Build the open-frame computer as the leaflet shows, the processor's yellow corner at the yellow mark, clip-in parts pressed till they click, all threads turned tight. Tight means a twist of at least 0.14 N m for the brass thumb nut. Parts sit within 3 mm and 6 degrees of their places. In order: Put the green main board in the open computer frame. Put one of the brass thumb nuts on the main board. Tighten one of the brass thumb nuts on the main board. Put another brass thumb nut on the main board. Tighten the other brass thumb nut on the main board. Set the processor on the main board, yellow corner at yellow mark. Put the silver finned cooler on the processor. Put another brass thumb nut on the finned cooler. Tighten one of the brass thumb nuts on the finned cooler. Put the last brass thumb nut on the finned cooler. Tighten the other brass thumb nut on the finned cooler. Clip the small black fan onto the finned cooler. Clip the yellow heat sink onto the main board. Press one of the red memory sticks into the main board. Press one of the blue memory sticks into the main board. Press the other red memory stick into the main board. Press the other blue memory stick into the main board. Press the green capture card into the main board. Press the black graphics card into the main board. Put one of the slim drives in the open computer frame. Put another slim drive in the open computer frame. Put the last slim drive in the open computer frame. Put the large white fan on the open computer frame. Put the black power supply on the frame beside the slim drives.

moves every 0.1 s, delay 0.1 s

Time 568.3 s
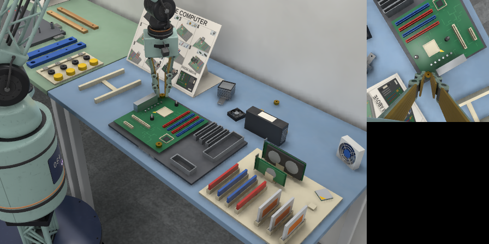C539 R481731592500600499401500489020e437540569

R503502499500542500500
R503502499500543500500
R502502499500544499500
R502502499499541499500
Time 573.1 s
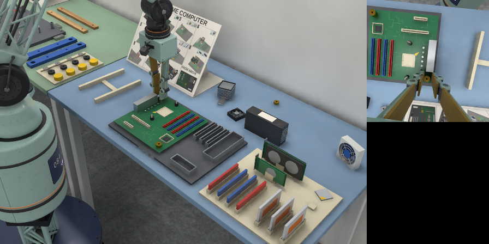C539 R479731588501600499432501573026e436538567

R512500506
R514501510
R513501511
R507501510
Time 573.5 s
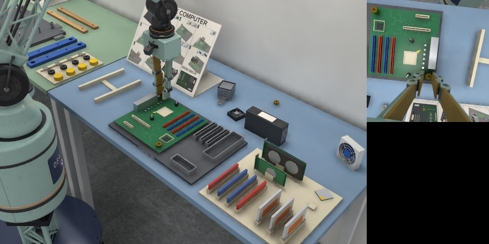C539 R483731590499600499432500573027e438540567

R498500508
R491500501
R488500494
R485500489
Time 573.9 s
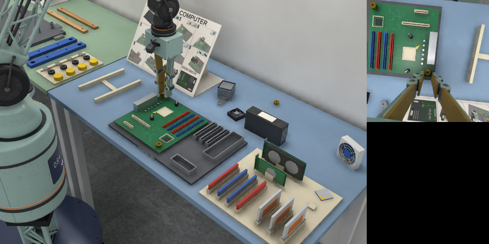C539 R484731593500600499432501573027e438540569

R486500488
R493500489
R502500492
R509500500
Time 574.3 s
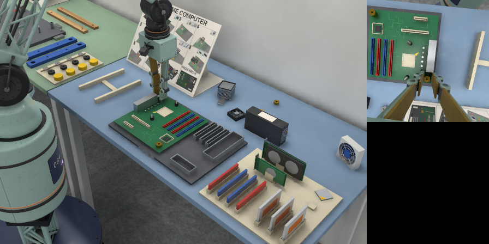C539 R479731588501600499432501573026e436538567

R512500507
R514501511
R513501510
R506500510
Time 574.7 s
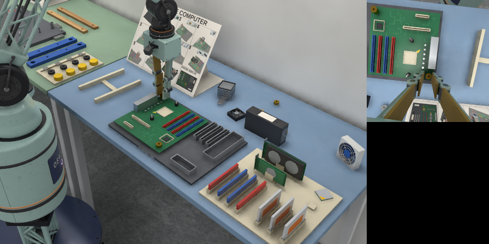C539 R483731590499600499432500573026e438540568

R498500508
R492500501
R489501493
R485501489
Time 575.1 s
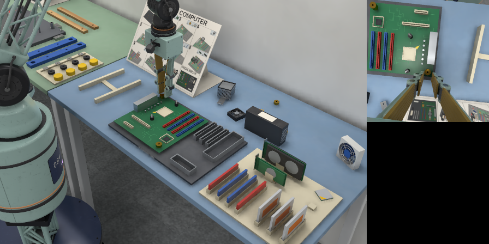C539 R483731592500600499432501573026e438540569

R486500489
R493500490
R502500492
R509500499
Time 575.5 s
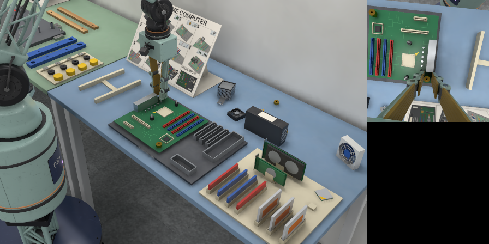C539 R479731588501600499432501573026e436539567

R512500506
R514500511
R512501510
R505502506
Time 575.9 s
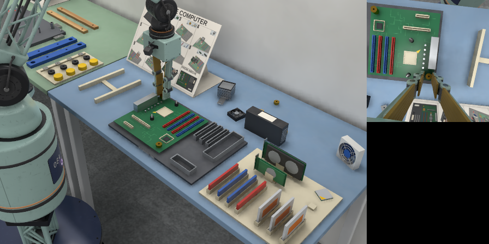C539 R483731590499600499432500573027e438540568

R496503500501500499500
R494502498
hold
hold
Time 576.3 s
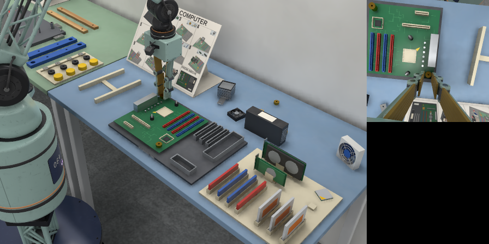C539 R483732591500600500432500573026e439540568

hold
R503498503
R505497506
R503498506
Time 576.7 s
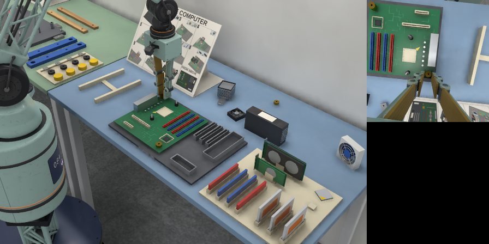C539 R484731592500600500432500573026e439540568

R498500504
R493500498
R489500493
R486500489
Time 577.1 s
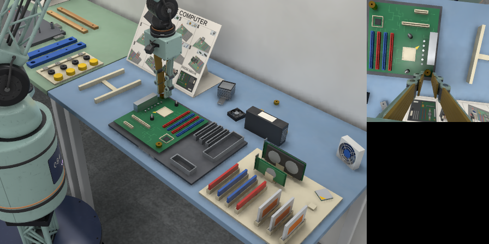C539 R482731592501600500432500573027e438540568

R486500489
R493500489
R501500492
R509500499
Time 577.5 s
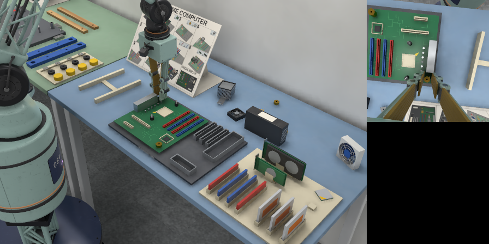C539 R479731588501600500432500573026e436538566

R512500507
R514500511
R513501511
R506501510
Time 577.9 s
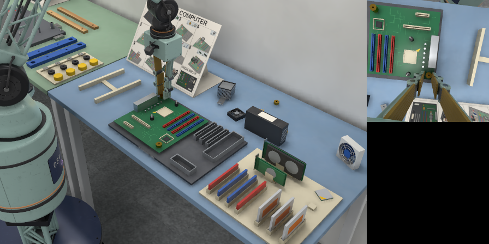C539 R483731591499600500432499573026e439540567

R498501507
R491499500
R489499493
R486500489
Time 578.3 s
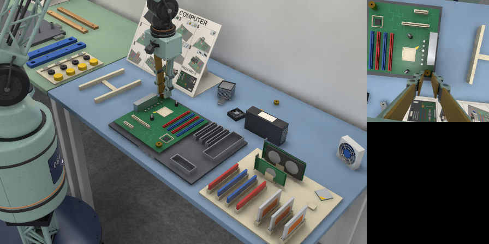C539 R483731592500600500432500573027e438540569

R486500489
R493500490
R502500492
R509500500
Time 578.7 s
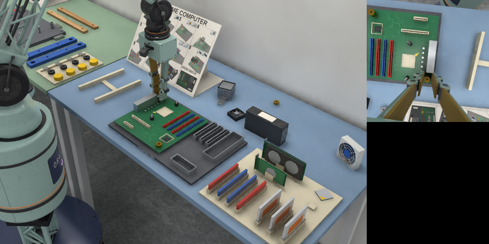C539 R479731588501600500432500573026e437538566

R512500507
R515500511
R513500511
R506500510
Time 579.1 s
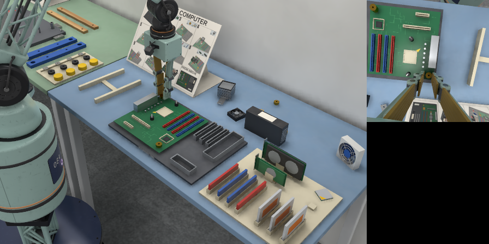C539 R484731591499600500432499573026e439540567

R498501508
R491500500
R488500493
R485500489
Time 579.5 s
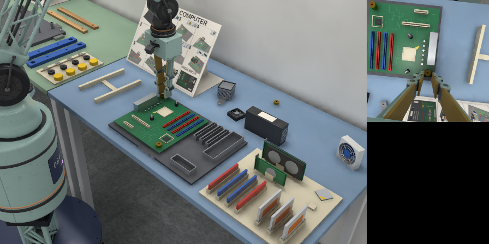C539 R483731592500600500432500573027e438540569

R487500489
R493500490
R502500493
R509500499
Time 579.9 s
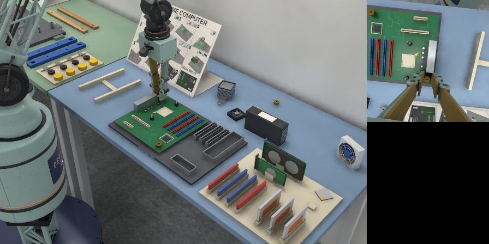C539 R479731588501600500432500573026e437538567

R512500506
R515500511
R513500511
R506501510
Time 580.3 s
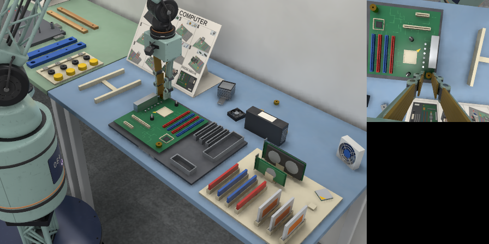C539 R483731591499600500432499573027e439540567

R499501508
R491500501
R488499494
R486500489
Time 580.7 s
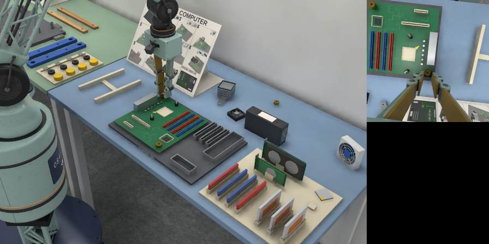C539 R482731591500600500432500573027e438540568

R486500489
R494500490
R501500492
R509500499
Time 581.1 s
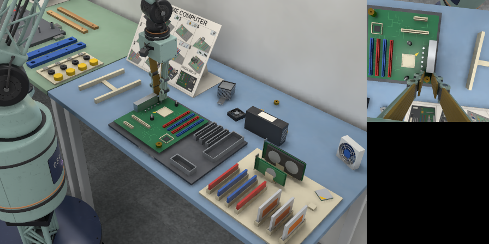C539 R479731588501600500432500573026e437539567

R512500506
R514500511
R513500511
R504502505
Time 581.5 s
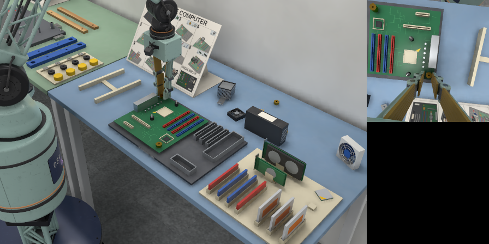C539 R483731591499600500432500573026e439540567

R496503500500497499500
R494503499500482499500
R496501501500467499500
R498500501500459500500
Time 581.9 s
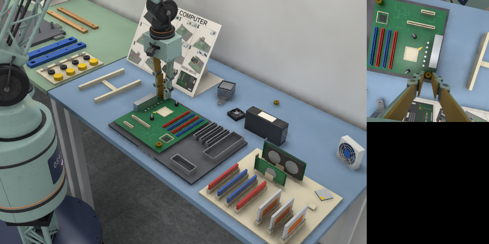C539 R483732591500600500421500561026e439540568

R497500501500457500500
R497500501500456500500
R497500501500459500474
R499500500500475500500
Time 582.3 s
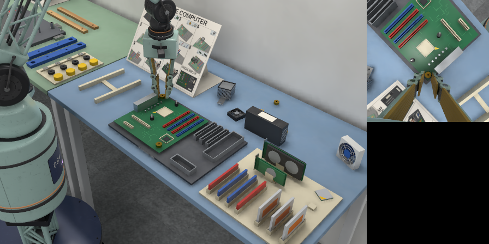C539 R481732592500600500400500502026e438540569

R500500500500496500500
R501500499500518500500
R502500499500534500500
R503500499500543500500
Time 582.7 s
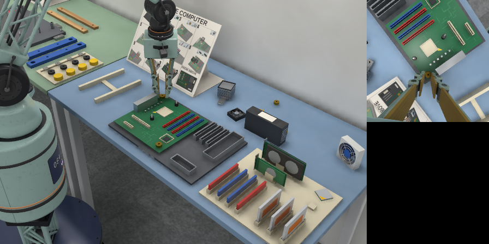C539 R482732592500600500400500505021e438540569

R502500499500545500500
R502500498500544500500
R502500498500544500500
R502500498500544500500
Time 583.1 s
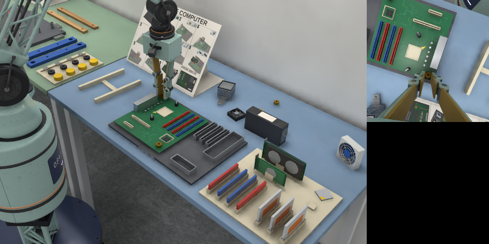C539 R483732591499600500428499569021e439540568

R502500498500544499500
R501500498499543499500
R501500498499543500500
R500500498500544501500
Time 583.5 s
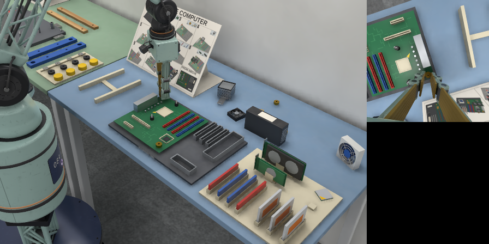C539 R483732590501600500474501597020e439540568

R500500498501536500500
R500500499500519500500
R500500500499505500500
hold
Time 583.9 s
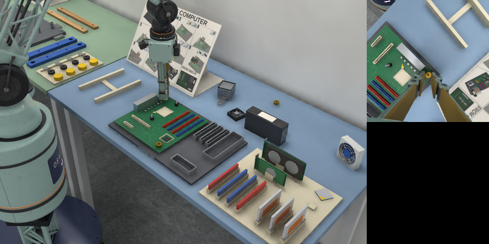C539 R483732590500600500514500599021e440540567

hold
hold
R500499500500504500500
R500499499500509500500
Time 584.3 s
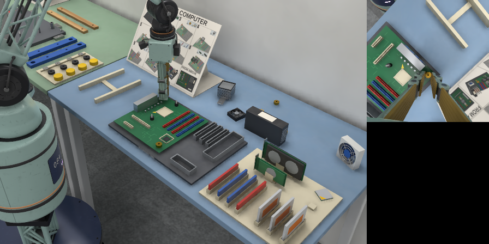C539 R483732590500600500514500599021e440540568

R500499499500512500500
R500500499500513500500
R500500500500513500500
R500500500500511500500
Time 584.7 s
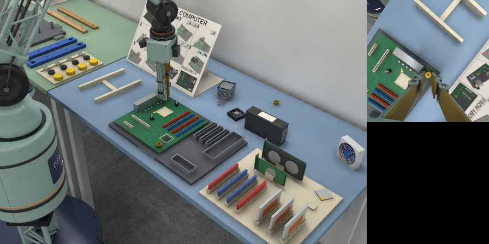C539 R483732589500600500531500595021e440540567

R500499500500507500500
hold
hold
R500499500500500500510
R500499500500500500508
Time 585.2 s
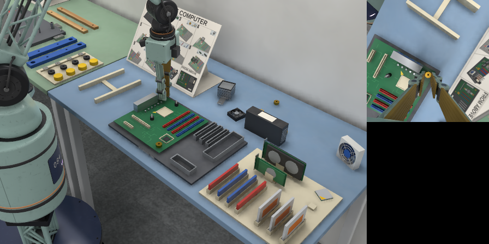C539 R483732589500600500539500592020e439540567

hold
hold
hold
R500501500
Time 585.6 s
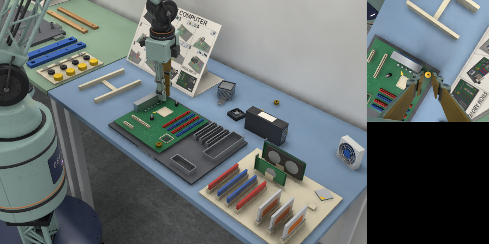C539 R483732589500600500539500592029e439540567

hold
hold
hold
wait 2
R500496500
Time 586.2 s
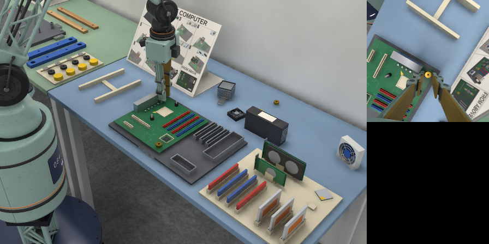C539 R483732589500600500539500592028e439540567

R500491500
R500483500
R501478499500499500500
R506475495500497500500
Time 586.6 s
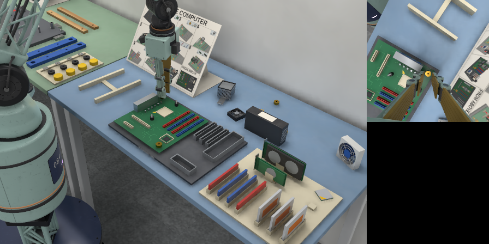C539 R483726589500600500539500592029e434537565

R512476488500494500526
R521482479500489501500
R529488470500484501500
R538494464499481500500
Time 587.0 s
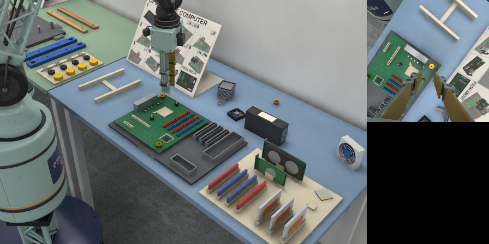C539 R489718583500600501528499596050e431534559

R540496460499480500500
R541497459499479499500
R542498458499479499500
R541497459498479499500
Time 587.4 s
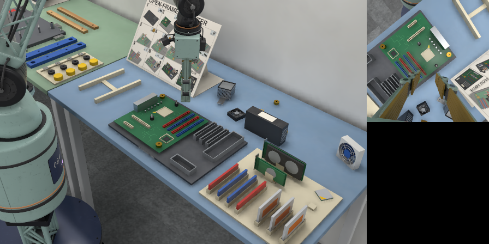C539 R506716567499600502498498600054e439536549

R542498459498479498500
R542497459498478498500
R542497458498478498500
R542498459498479498500
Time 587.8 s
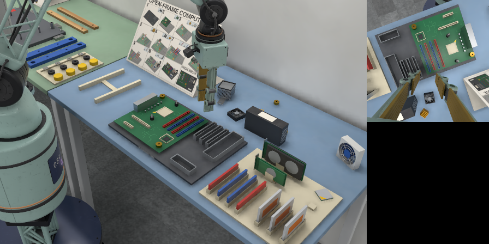C539 R523715550499600502468498595054e447540540

R542498458498479498500
R542497459498479498500
R542498459498479498500
R542498459498479498500
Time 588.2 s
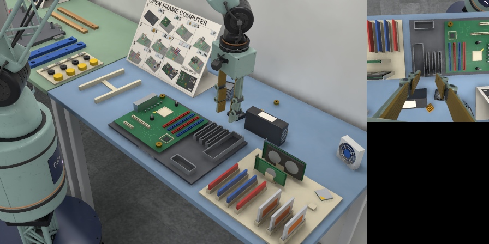C539 R540713533499600501441498580055e456545531

R542498458499478498500
R542498458499478499500
R541499459498479498500
R542501460498479498500
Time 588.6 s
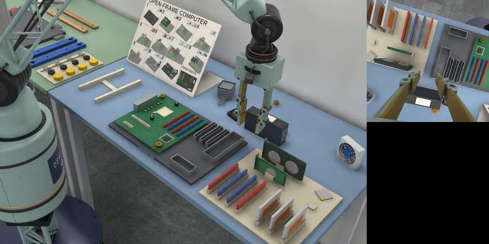C539 R557712516498600501419498558054e466553522

R542501459499479498500
R543502458499479498500
R542502459499479498500
R542503459499479498500
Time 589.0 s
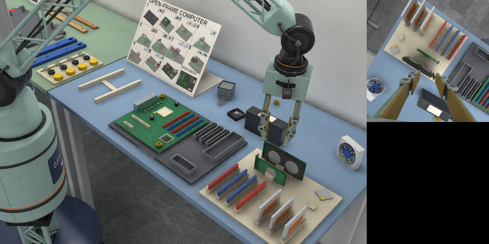C539 R575712499498600501405498531055e476563513

R542504459499479498500
R541506459498479497500
R540509461498479497500
R537518464499481498500
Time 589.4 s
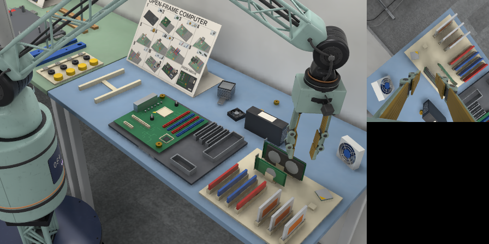C539 R591713482498600501400498500055e487576504

R533527468499484498500
R527534475499487498500
R520534481499490497500
R514528488499494497500
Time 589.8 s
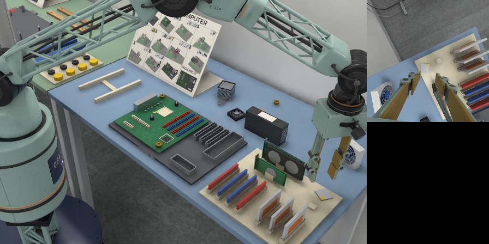C539 R604723470498600501402498478055e498594496

R508518493498497497500
R504508498498498498500
hold
hold
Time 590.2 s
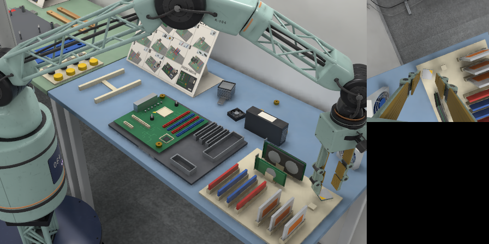C539 R607730467499600500404499473055e501601494

hold
hold
hold
hold
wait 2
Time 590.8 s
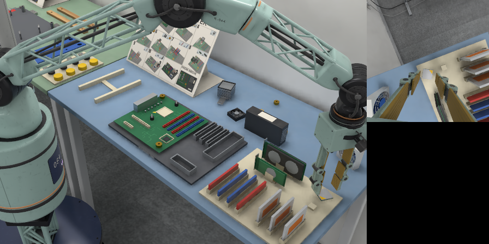C539 R607730467500600500404500473055e501600494

R500502500
R501505500
R501509500
R501512501
R501512501
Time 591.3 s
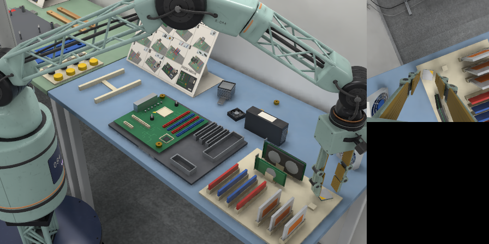C539 R607733467500600500404500473055e501601494

R500511501
R500507500
R500504500
hold
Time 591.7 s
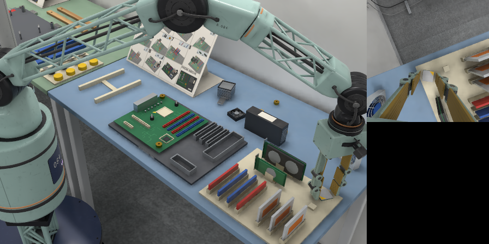C539 R607736468500600500404500473055e503604494

R500500500501501500460
R500500500501501500460
R500500500500500500460
R500500500500499500460
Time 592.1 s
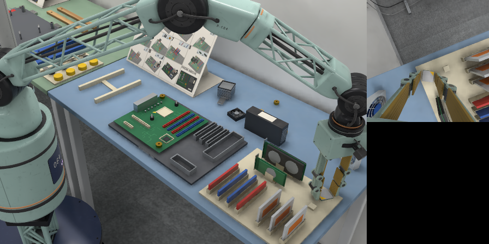C539 R607737467500600500403500474044e503604493

R500499500500500500461
hold
hold
R500500500
hold
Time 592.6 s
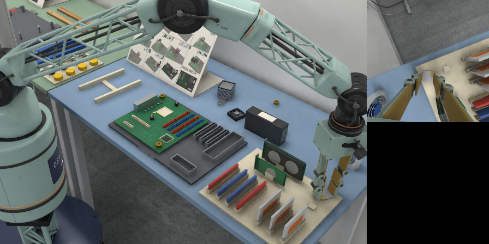C539 R607737468500600500404500474038e503604493

hold
R500496500
R500491500
R499482501
R496475503500501500500
R491466507500502500500
